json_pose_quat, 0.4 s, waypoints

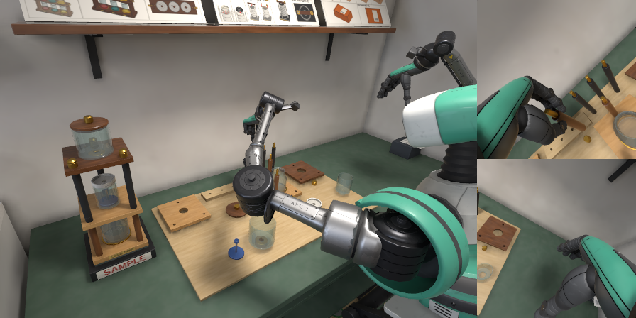R 438 -340 414, -1 0 -100, 98 -18 0, 96, tips 15 -12 123, 21 106 124, 4 106 125, -13 107 122, -28 104 102. L 673 92 245, 8 -2 -100, -97 22 -8, 10, tips 15 -32 124, 24 -57 126, 6 -58 125, -10 -41 58, -22 -40 52. Base. Camera -79 665 660, 74 -48 -46, -54 -84 2
{"right": {"position": [0.438, -0.340, 0.414], "rotation": [0.000, -0.769, -0.640, 0.003], "gripper": 0.096, "thumb": [0.015, -0.012, 0.123], "index": [0.021, 0.106, 0.124], "middle": [0.004, 0.106, 0.125], "ring": [-0.013, 0.107, 0.122], "little": [-0.028, 0.104, 0.102]}, "left": {"position": [0.673, 0.092, 0.245], "rotation": [0.024, -0.625, 0.779, -0.030], "gripper": 0.010, "thumb": [0.015, -0.032, 0.124], "index": [0.024, -0.057, 0.126], "middle": [0.006, -0.058, 0.125], "ring": [-0.010, -0.041, 0.058], "little": [-0.022, -0.040, 0.052]}, "base": [0.000, 0.000, 0.000]}

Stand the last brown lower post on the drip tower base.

{"left": {"position": [0.608, 0.013, 0.258], "rotation": [0.022, -0.625, 0.780, -0.029], "gripper": 0.000, "thumb": [0.015, -0.042, 0.121], "index": [0.023, -0.052, 0.124], "middle": [0.006, -0.053, 0.123], "ring": [-0.010, -0.041, 0.057], "little": [-0.022, -0.041, 0.052]}}
